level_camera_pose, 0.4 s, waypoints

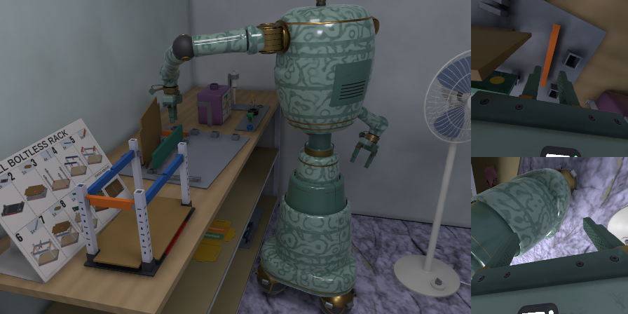R 609 967 1984, -42 87 -25, 75 49 44, 110. L -292 675 1869, 1 100 0, 20 0 98, 29. Base. Camera 1566, -1 42 91, 100 2 0
R652742746458587475575549544110 L427669717501600500520500598029 B500500500

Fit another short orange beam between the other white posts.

L427685717500600500519500598029
